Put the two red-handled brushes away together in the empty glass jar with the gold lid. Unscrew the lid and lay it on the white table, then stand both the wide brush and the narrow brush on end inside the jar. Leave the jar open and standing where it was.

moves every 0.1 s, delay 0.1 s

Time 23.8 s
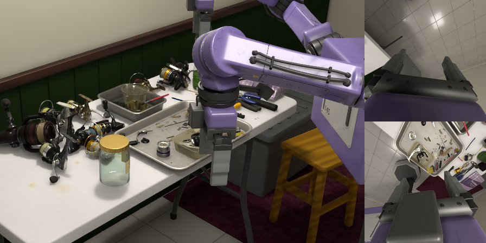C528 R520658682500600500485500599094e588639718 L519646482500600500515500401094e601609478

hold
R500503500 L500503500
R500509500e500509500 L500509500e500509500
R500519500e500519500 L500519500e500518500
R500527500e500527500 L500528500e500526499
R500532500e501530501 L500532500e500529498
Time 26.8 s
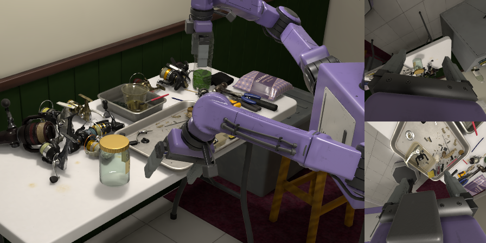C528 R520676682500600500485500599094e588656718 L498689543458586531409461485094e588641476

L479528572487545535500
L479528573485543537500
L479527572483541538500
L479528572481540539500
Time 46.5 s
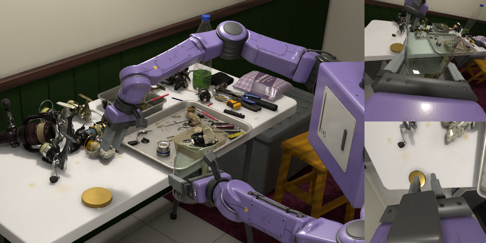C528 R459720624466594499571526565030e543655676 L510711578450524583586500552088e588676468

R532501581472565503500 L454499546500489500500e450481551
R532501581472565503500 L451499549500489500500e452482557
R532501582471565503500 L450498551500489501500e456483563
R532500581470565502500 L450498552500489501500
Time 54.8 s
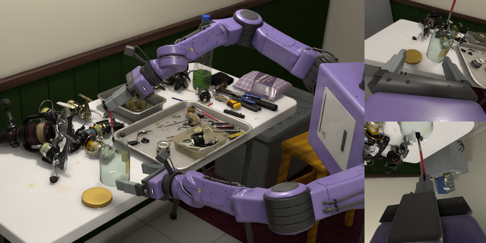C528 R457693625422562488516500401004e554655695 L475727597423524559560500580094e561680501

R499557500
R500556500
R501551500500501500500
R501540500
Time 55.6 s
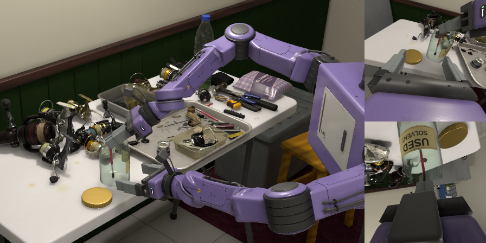C528 R456720625422562488515500401004e551664693 L474727597423524559560500580094e561680501

R501499500
R502494500
R503488501
R506479502
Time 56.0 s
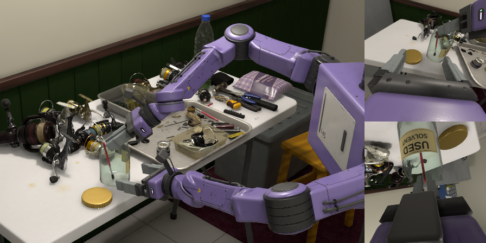C528 R457720625422562488515500401014e551663694 L474727597423524559560500580094e561680501

R510474505
R517476513
R525482524500501500500
R532490538500504499500
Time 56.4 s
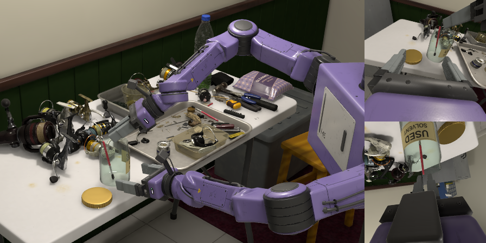C528 R459713626422562488515500401014e554661696 L474727597423524559560500580094e561680501

R537496549499507497500
R541500558499510496500
R542501563499512495500
R542501567499514495500
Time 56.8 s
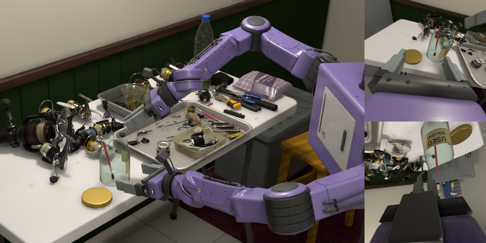C528 R470711641423563493508499400014e566662708 L474727597423524559560500580094e561680501

R541501568499514495500
R541501568499515495500
R542501568499515495500
R544501567499515496500
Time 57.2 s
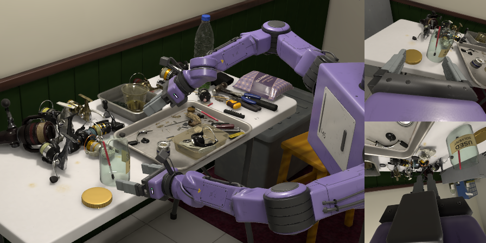C528 R485710666426567505491498400014e590671720 L474727597423524559560500580094e561680501

R545501566499515496500e564529507
R547502563500515496500
R549501561500516496500
R552501558500516497500
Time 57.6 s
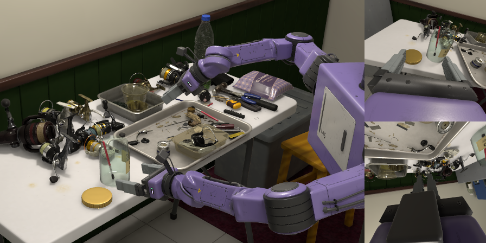C528 R499711688431571516475497403014e611681722 L474727597423524559560500580094e561680501

R554501556500516497500
R557503553500516497500
R558505550501516497500
R558514547501516498500
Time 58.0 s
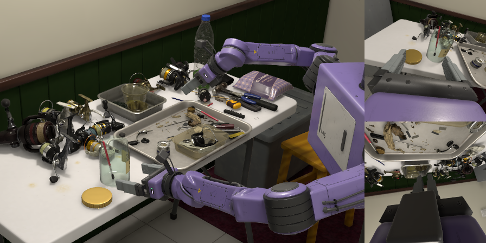C528 R514711704436572526460497408014e626686719 L474727597423524559560500580094e561680501

R556525543501516498500
R552538536501515499500
R545545529501515499500e542500472
R535548519501513499500e530489482
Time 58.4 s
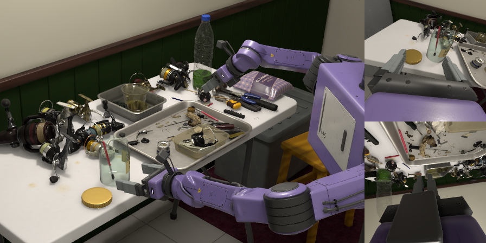C528 R531718719442573537445499417014e645691710 L475727597423524559560500580094e561680501

R525546511501511499500e517479494
R516536505501507499500e507481500
R509525501e501484503
R504513499500502500500e499487504
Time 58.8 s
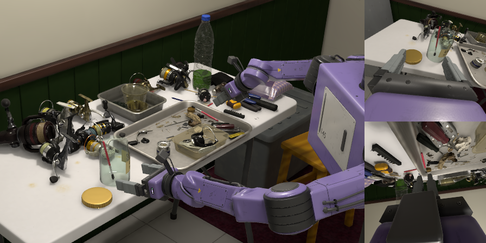C528 R541734724449573545434500425014e653686706 L474727597423524559560500580094e561680501

R501506499e498488505
hold
hold
R500500500
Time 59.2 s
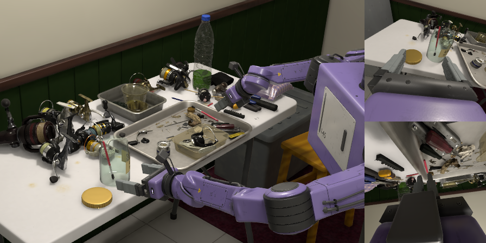C528 R542736724449573546433500426014e653683707 L475727597423524559560500580094e561680501

hold
hold
R499503500500500500486
R497507501e494496505
R494513502e489491510
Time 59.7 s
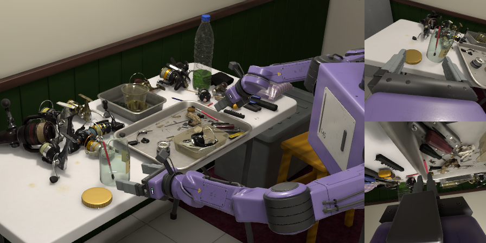C528 R542736724449573546433500426000e652683708 L475727597423524559560500580094e561680501

R492517503
R492519503
R494519502
R497515501
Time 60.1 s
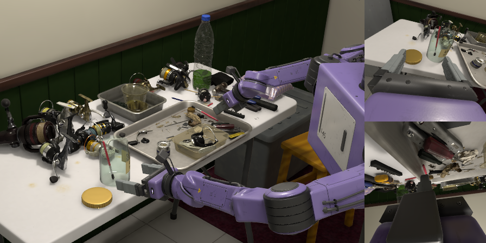C528 R539742725449573546433500426000e648682711 L474727597423524559560500580094e561680501

R498511500
R498506499
R497503497
R495502494
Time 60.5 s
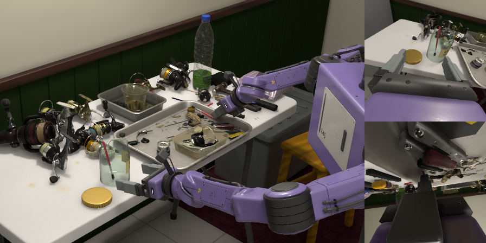C528 R538745725449573546433500426000e646683712 L475727597423524559560500580094e561680501

R494502493
R494502493
R494501494
R496497496
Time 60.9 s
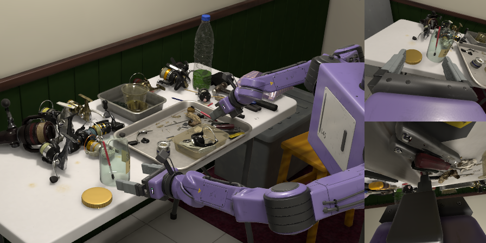C528 R537746723449573546433500426000e644683713 L475727597423524559560500580094e561680501

R498494498
R501492500
R503492502500500500514
R504494504
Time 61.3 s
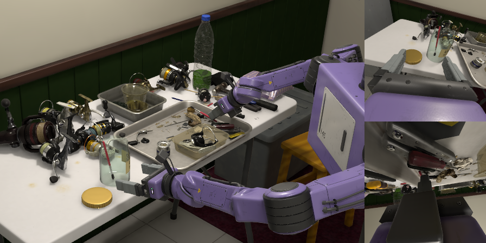C528 R536744722449573546433500426000e644683713 L474727597423524559560500580094e561680501

R504497504
hold
hold
hold
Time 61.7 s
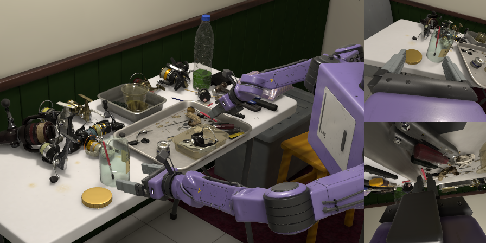C528 R537743723449573546433500426014e645682712 L474727597423524559560500580094e561680501

hold
R501504500
R501507500
R501510500
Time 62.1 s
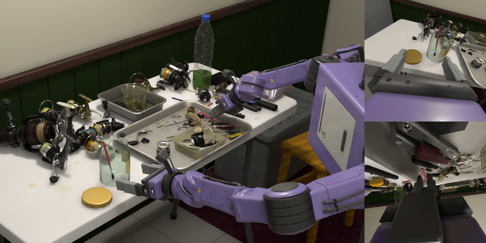C528 R537744723449573546433500426014e646682712 L474727597423524559560500580094e561680501

R501510500
R501508500
R500504500500500500486
R501503501
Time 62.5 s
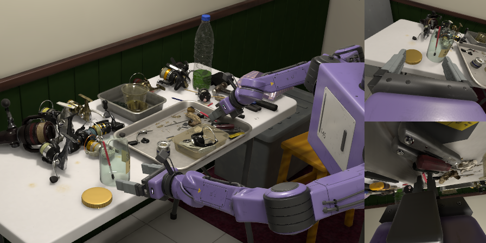C528 R537746723449573546433500426014e645683712 L475727597423524559560500580094e561680501

R502502502
hold
R502502502
hold
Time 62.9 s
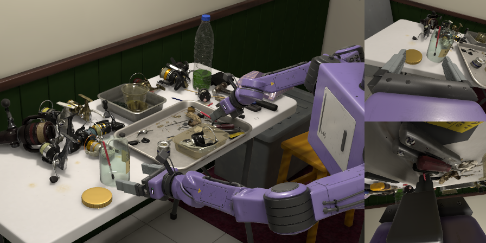C528 R538746724449573546433500426004e646683712 L475727596423524559560500580094e561680501

R501502501500501499500
hold
hold
hold
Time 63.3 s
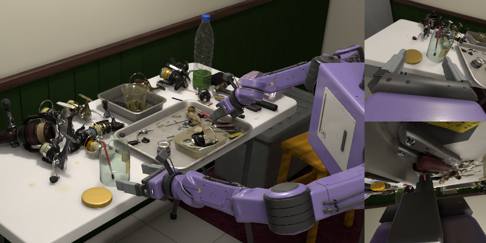C528 R538746724449573546433500426004e645683712 L475727597423524559560500580094e561680501

R501497501
R501489501
R500476500499500500500
R500463500498500500500
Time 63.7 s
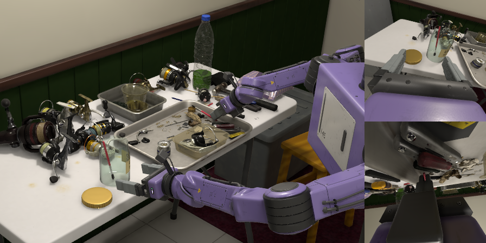C528 R538743724450573546433500426004e646682712 L474727597423524559560500580094e561680501

R500451500493501501500
R500443501488503502500
R499438500483504502500
R496436498479505502500
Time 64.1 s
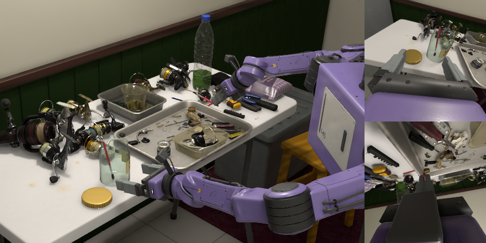C528 R538726724450578539430491429004e649680710 L474727597423524559560500580094e561680501

R491435491477506502500
R485435483476506502500e473494517
R477436473475506501500
R471438466475506499500
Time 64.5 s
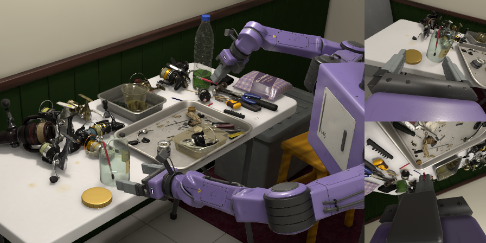C528 R534705720451585521426472439004e642679715 L475727597423524559560500580094e561680501

R465444458475507498500
R460451453476508498500
R457462448476508497500
R455473446476508496500
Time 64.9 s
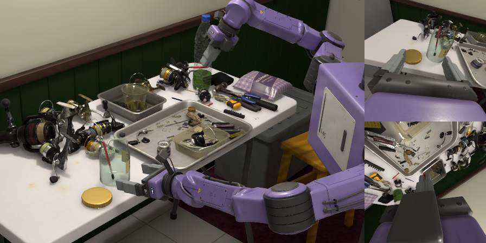C528 R524689707455589502421461453004e627676721 L475727597423524559560500580094e561680501

R454486444476508495500
R453495443477508494500
R453500443477508494500
R453503443477508493500
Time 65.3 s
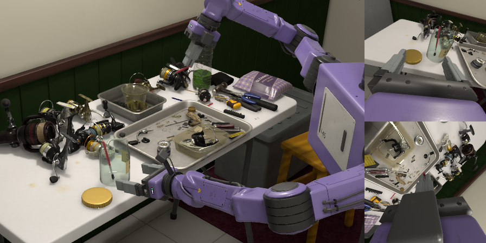C528 R508684686461590480414457474004e601671722 L474727597423524559560500580094e561680501

R453504443477508492500
R453505443478507491500
R453505442478507490500
R453504442478507490500
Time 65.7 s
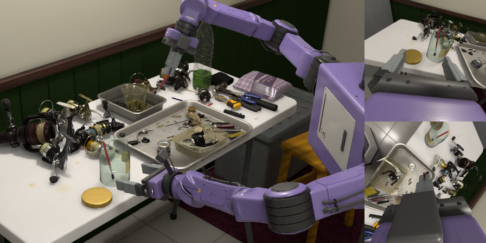C528 R493685667469587460408463491004e583666718 L474727597423524559560500580094e561680501

R453504442478508489500e446498475
R453504442479507488500
R453505442479507487500
R453505442480506487500
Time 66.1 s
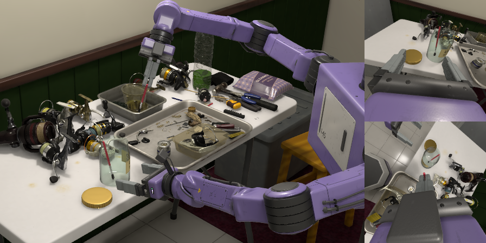C528 R478686647478579443403477506004e565666708 L474727597423524559560500580094e561680501

R454504444481506487500
R458504448482505487500
R466503459486505489500
R476502471490503492500
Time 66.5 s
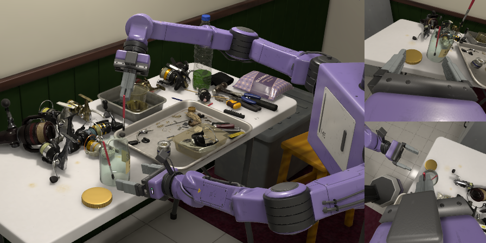C528 R465687629487569429401496514004e550667693 L474727597423524559560500580094e561680501

R486502484
R493501493497501498500
R497501498499501500500
hold
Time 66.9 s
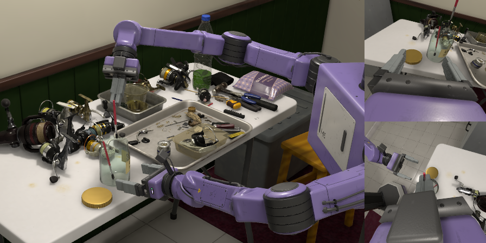C528 R461688624489566426401501516004e547667688 L474727597423524559560500580094e561680501

hold
hold
R500508499
R499518498
R499533497
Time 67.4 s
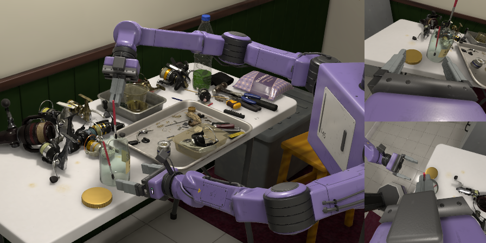C528 R461688624488566426401500516004e547667688 L474727597423524559560500580094e561680501

R499546496501500500500
R498554495502500501500
R498558495504500502500
R499556495504500502500
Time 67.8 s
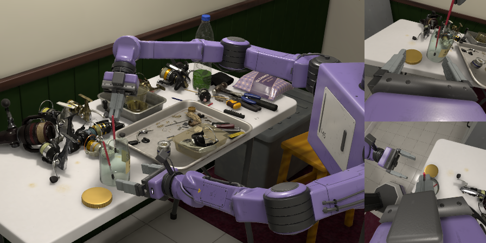C528 R461704623488567427401499516004e547674688 L474727597423524559560500580094e561680501

R499551495505500502500
R500540496504501502500
R500529497
R500516499502500501500
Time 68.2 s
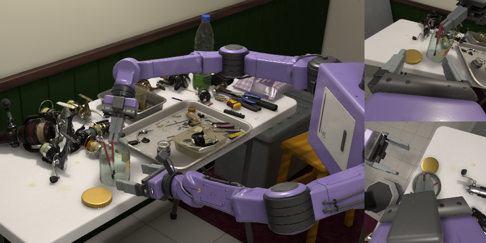C528 R460720621486570430401496516004e547679688 L474727597423524559560500580094e561680501

R500507500501500500510
R500502500501500500500
hold
hold
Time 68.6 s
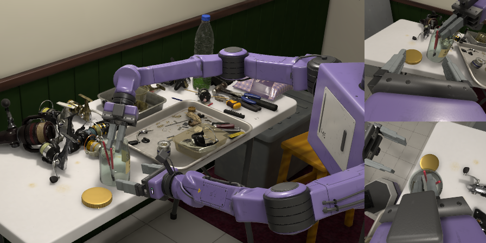C528 R460723621486571431401496516014e547680688 L474727597423524559560500580094e561680501

R500498500
R500493500
R500486500
R501477503
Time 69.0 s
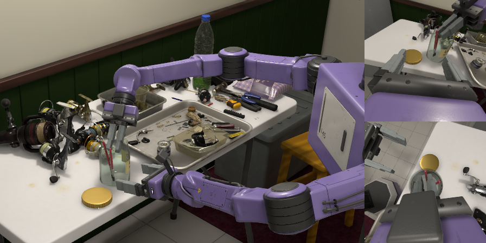C528 R460722621486571431401496516014e547679688 L474727597423524559560500580094e561680501

R502471509
R504471520
R506475531500500500540
R508484541500500500540
